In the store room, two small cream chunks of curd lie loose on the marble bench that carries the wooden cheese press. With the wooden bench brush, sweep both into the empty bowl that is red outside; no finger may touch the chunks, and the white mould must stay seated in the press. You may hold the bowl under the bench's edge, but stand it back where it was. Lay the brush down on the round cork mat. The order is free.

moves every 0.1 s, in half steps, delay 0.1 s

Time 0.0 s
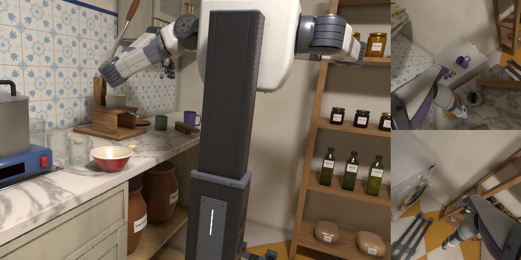C513 R595524606500600500539500592096t515488623i521606624m504606625r487607622l472604602e653478533 L466516612500600500461500408096t515512623i521394624m504394625r487393622l472396602e422513531

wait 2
R496502499499502504500
R490504497499502510500e501502498
R481508495499504517500e507498495
R474510491498506527500e509500492
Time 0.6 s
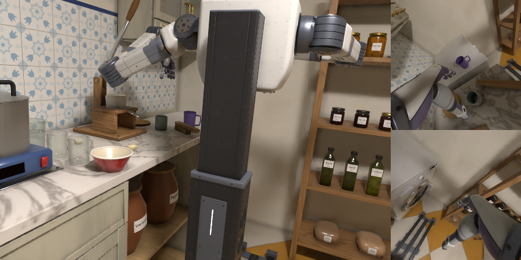C513 R593525605493600499541503591096t515488623i521606624m504606625r487607622l472604602e653479533 L466516612500600500461500408096t515512623i521394624m504394625r487393622l472396602e422513531

R466510490496510536500e511502491
R461506488494514542500e511502491
R453506484491516548500e512504489
R444502482489520556500e514506486
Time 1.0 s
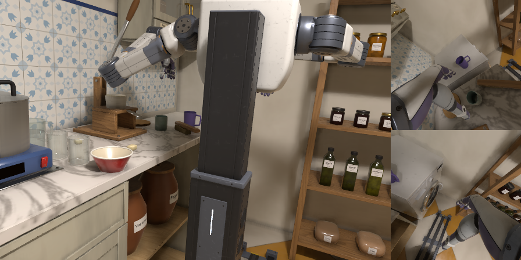C513 R583526603464593497546520587096t515488623i521606624m504606625r487607622l472604602e655479531 L467516612500600500461500408096t515512623i521394624m504394625r487393622l472396602e422513531

R441494480484526562500e516506484
R440486478480530567500e517508483
R440474481477534574500e520508480
R442464482469540581500e521506478
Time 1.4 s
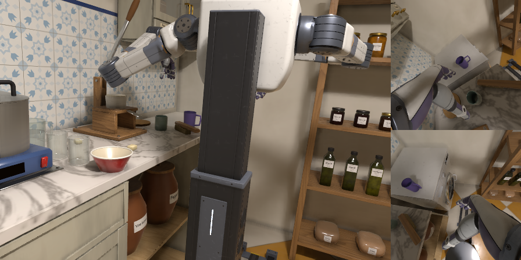C513 R567521598419559500543559568096t515488623i521606624m504606625r487607622l472604602e658481528 L466516612500600500461500408096t515512623i521394624m504394625r487393622l472396602e422513531

R448452485462544586500e518508479
R458442491457548589500e519508477
R470432498450552594500e522508474
R486426507442554597500e524508471
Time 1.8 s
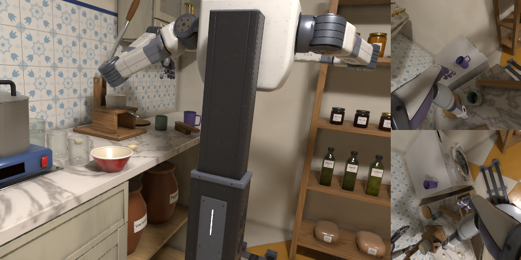C513 R558508597402509520515592536096t515488623i521606624m504606625r487607622l472604602e662482523 L466516612500600500461500408096t515512623i521394624m504394625r487393622l472396602e422513531

R506424518435556599500e522510471
R525428526429556603500e523508470
R544434534426556607500e520510470
R563446540421556609500
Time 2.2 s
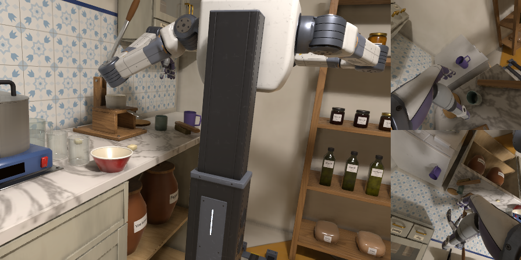C513 R564491604432465564450586494096t515488623i521606624m504606625r487607622l472604602e667483517 L466516612500600500461500408096t515512623i521394624m504394625r487393622l472396602e422513531

R582460543419556612500
R599480541419556615500
R611498539421558619500e518512466
R616520530425558617500e518508466
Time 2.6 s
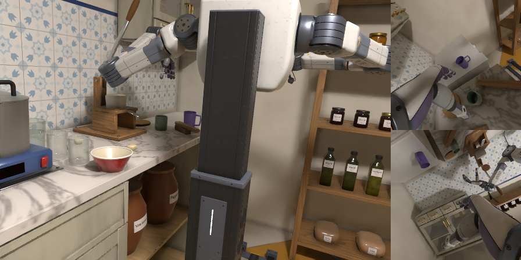C513 R586487614493484598401514495096t515488623i521606624m504606625r487607622l472604602e671484510 L466516612500600500461500408096t515512623i521394624m504394625r487393622l472396602e422513531

R621540521428560620500e518504466
R621556508433564617500e515508466
R620570494439566613500e515506466
R616582477444570610500e515502466
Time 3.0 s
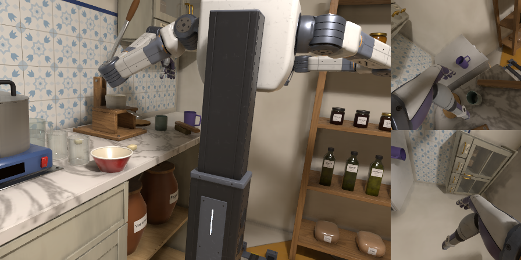C513 R612500616525543587431446548096t515488623i521606624m504606625r487607622l472604602e674486503 L466516612500600500461500408096t515512623i521394624m504394625r487393622l472396602e422512531

R609588461451574602500e513506466
R600590446456578596500e511504468
R596590432462582586500e513500466
R597580419466584571500e512508461
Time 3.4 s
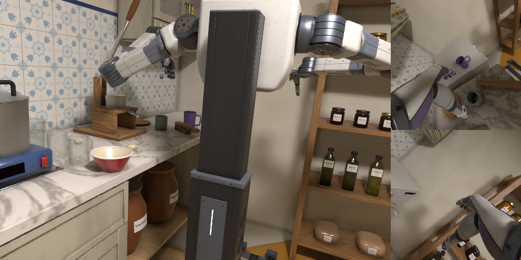C513 R634520604518584552512446583096t515488623i521606624m504606625r487607622l472604602e677486495 L467516612500600500461500408096t515512623i521394624m504394625r487393622l472396602e422513531

R596568408471582556500e512510455
R589556400474578543500
R582546396476574535500
R569538396477568528500
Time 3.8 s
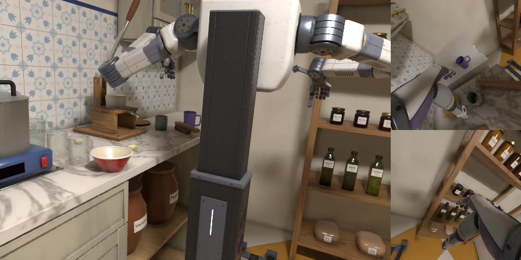C513 R654534580506597525576479561096t515488623i521606624m504606625r487607622l472604602e680488485 L467516612500600500461500408096t515512623i521394624m504394625r487393622l472396602e422513531

R558532397479562522500
R547526401480558517500
R539518407481552513500
R531512419484544507500
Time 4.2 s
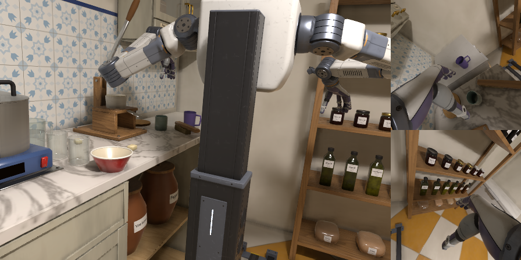C513 R663539561502599512595495531096t515488623i521606624m504606625r487607622l472604602e681488476 L466516612500600500461500408096t515512623i521394624m504394625r487393622l472396602e422513531

R525508430485536506500e501506474
R518506442486530504500
R513504453489524504500
R508500465492516501500
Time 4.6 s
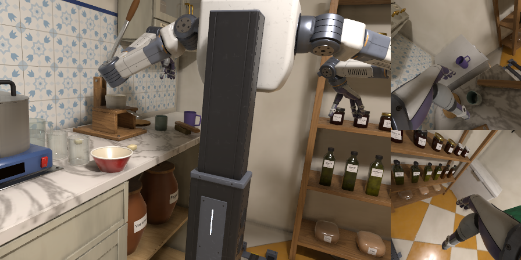C513 R667541547500600502600500507096t515488623i521606624m504606625r487607622l472604602e681489471 L466516612500600500461500408096t515512623i521394624m504394625r487393622l472396602e422513531

R506500477494510500500
R502500488497506500500
hold
R500500500
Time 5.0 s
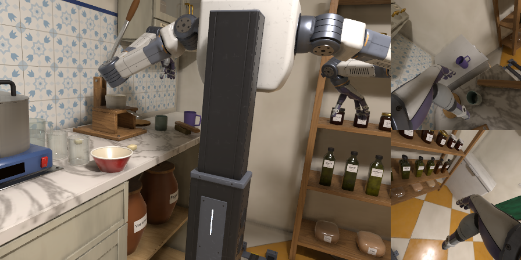C513 R667541544500600500600500503096t515488623i521606624m504606625r487607622l472604602e681488470 L466516612500600500461500408096t515512623i521394624m504394625r487393622l472396602e422513531

hold
hold
L502510486504502498500t500490501i500510501m500511500r500511500l500508504
L502522470509506495500t500489501i500512501m500512500r500512500l500509505
R500500500 L505538447515512492500t500487501i500513501m500512500r500512500
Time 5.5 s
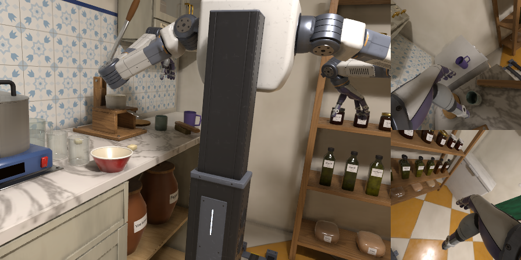C513 R668541544500600500600500503096t515488623i521606624m504606625r487607622l472604602e681488470 L467518610502600503459504409086t515504624i521404626m504403625r488402622l472402606e424517527

L506552427522516490500t500488500i500511500m500512500r500512500l501507503
L508564413526518488500t500488500i500511500m500512500r500512500l501509503
L509568408527518486500t500488500i500510500m500512500r500512500l501510502
L509564411523516488500t500489500i500511500m500512500r500512500l500513501
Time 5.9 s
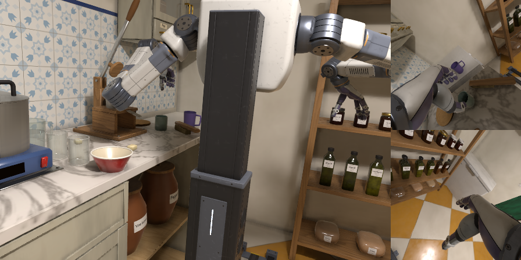C513 R667541544500600500600500503096t515488623i521606624m504606625r487607622l472604602e681488470 L469530594512597520449523417058t515490624i521417626m504417625r488417622l473413609e439535500

L509560418519514490500t500490500i500511500m500511500r500511500l500511500
L506548440514510493500t500492500i500505500m500505500r500505500l500508500
L504532461508506496500t500498500i500504500m500503500r500503500
L501516483t500502500
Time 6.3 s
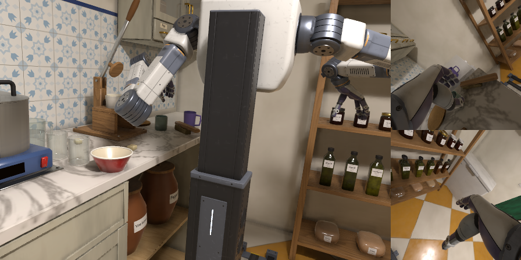C513 R668541544500600500600500503096t515488623i521606624m504606625r487607622l472604602e681488470 L471540581518594530445535424039t515480625i521426626m504426625r488426622l473424610e455539478

Lt500497499i500504499m500503499
Lt500500499i500501500m500501500
L500500500t500498500i500499500
hold
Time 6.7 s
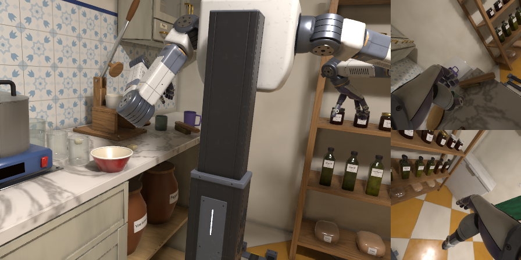C513 R668541544500600500600500503096t515488623i521606624m504606625r487607622l472604602e681488470 L471541580518594530445535424037t515479624i521428626m504428625r488427622l473425610e456539477

B500500503
B500500509
B500500516
B500500522
B500500528
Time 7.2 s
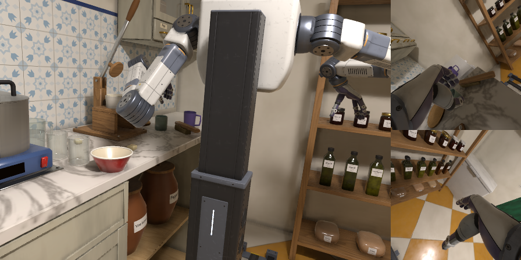C513 R665541549500600500600500507096t515488623i521606624m504606625r487607622l472604602e682488476 L466541577517594530448535422036t515479624i521428626m504428625r488427622l473425610e456539473

B500500534
B500500540
B500500546
B500500552
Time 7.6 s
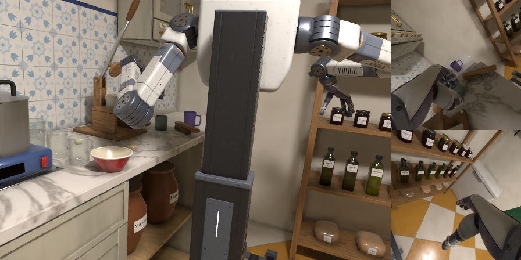C513 R657541561500600500599500517096t515488623i521606624m504606625r487607622l472604602e680488492 L457541569514594532456535417036t515479624i521428626m504428625r488427622l473425610e456539464

B500500557
B500500562
B500500567
B500500570
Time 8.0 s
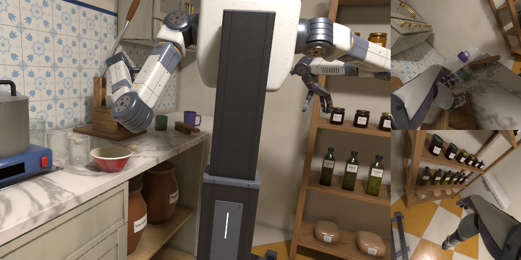C513 R640541580500600500594500533096t515488623i521606624m504606625r487607622l472604602e675488517 L442541554509594534470535411036t515479624i521428626m504428625r488427622l473425610e460539449

B500500574
B500500577
B500500580
B500500583
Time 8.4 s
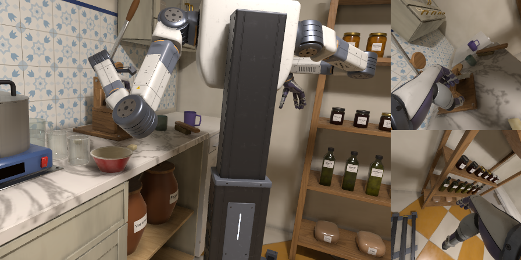C513 R611541602500600500583500556096t515488623i521606624m504606625r487607622l472604602e662488546 L425541527500594535493535407036t515479624i521428626m504428625r488427622l473425610e467539432

B500500585
B500500586
B500500587
B500500589
